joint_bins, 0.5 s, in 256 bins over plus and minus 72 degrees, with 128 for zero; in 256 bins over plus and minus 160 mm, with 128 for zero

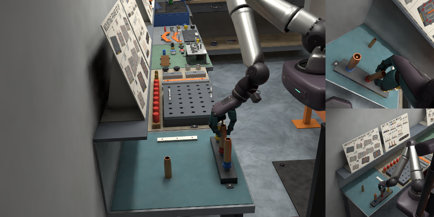R joints 42 64 50 140 34 -60 -55, 390 41 124, -1 -1 -100, 100 -7 -1, 17, tips 14 30 124, 23 61 126, 7 62 125, -10 43 56, -22 41 51. Torso joints 876. Base. Camera 650 1075 753, -5 -89 -45, -100 8 -6

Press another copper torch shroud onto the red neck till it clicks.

129 125 129 129 129 130 127 62 125 100 138 131 146 134 128 141 132 128 128 128 128 128 128 128 128 128 128
